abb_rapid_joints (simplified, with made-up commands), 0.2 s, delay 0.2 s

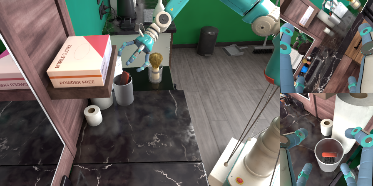R joints -8 120 -19 97 -10 1 -95, 502 -629 194, 87 -9 -49, -41 -67 -61, 83, tips 0 -49 123, 48 0 123, 0 48 123, -48 0 123. L joints 24 18 -1 133 -102 73 -116, 382 79 231, 27 -96 -12, -96 -25 -13, 126, tips 0 73 123, 73 0 123, 0 -73 123, -73 0 123. Torso joints 461. Camera 940 -159 605, -53 -51 -68, -66 75 -5
T_ROB_R: MoveAbsJ [-8.2,120.3,-18.9,97.1,-9.5,0.6,-95.5], v10, fine, tool0;
T_ROB_R: g_MoveTo 83.3;
T_ROB_R: Set_thumb [0.0,-48.6,123.1];
T_ROB_R: Set_index [48.4,0.0,123.1];
T_ROB_R: Set_middle [0.0,48.1,122.7];
T_ROB_R: Set_ring [-48.1,0.0,123.0];
T_ROB_L: MoveAbsJ [24.5,18.0,-1.4,133.2,-101.6,73.3,-115.8], v10, fine, tool0;
T_ROB_L: g_MoveTo 126.1;
T_ROB_L: Set_thumb [0.0,72.7,123.1];
T_ROB_L: Set_index [72.8,0.0,123.1];
T_ROB_L: Set_middle [0.0,-72.8,123.1];
T_ROB_L: Set_ring [-72.8,0.0,123.1];
Set_torso [461.3];

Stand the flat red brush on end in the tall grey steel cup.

T_ROB_R: MoveAbsJ [20.3,125.4,-46.5,107.2,-9.6,-0.1,-95.7], v600, fine, tool0;
T_ROB_R: g_MoveTo 83.9;
T_ROB_R: Set_index [48.9,0.0,123.1];
T_ROB_R: Set_middle [0.0,48.6,122.7];
T_ROB_R: Set_ring [-48.3,0.0,122.9];
